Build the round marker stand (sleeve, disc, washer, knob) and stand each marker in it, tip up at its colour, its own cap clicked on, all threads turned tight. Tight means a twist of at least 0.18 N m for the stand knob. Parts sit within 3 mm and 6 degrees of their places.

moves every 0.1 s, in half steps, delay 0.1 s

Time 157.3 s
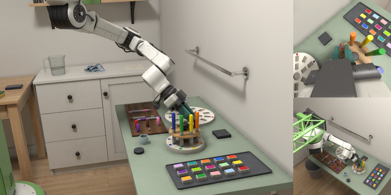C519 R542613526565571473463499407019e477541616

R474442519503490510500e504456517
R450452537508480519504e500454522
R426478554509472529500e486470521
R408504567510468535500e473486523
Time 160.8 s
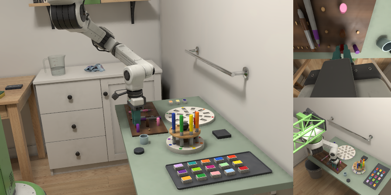C519 R482631565500600500535500406013e444540631

R533428477500508500500
R556426462500514500500
R574428452500518500500
R582436444500522500500
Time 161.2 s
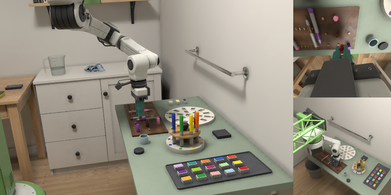C519 R491616559500600500528500404013e458534629

R587442441500522500500e605474455
R591448439500522498500
R593452438500524498500
R593456438500524500500
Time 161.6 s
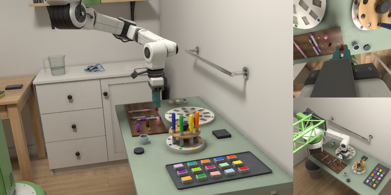C519 R511604546500600500511500401013e480529618

R593460438500522500500
R593466438500522498500e576474432
R591474439500522498500
R582484444498522498500
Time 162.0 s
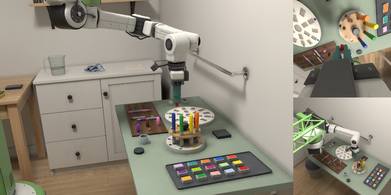C519 R531596533499600501494500400013e497524604

R561502460498516498500
R537518476500510498500
R517516490
hold
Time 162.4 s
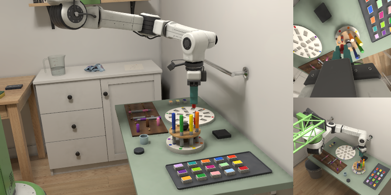C519 R543597525500600500483500401013e502525596

hold
R498500500
hold
hold
R500506500
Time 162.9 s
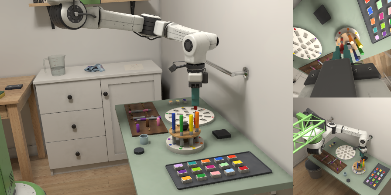C519 R543597525500600500483500401013e502525596

R500512502
R500526502
R498538500e498516496
R498538500
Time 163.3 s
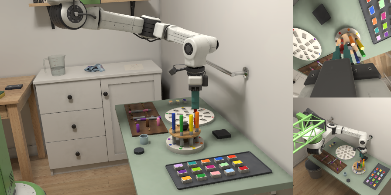C519 R543602525500600500483500401013e502528595

R500528500
R500522500
R500518500
R500518500
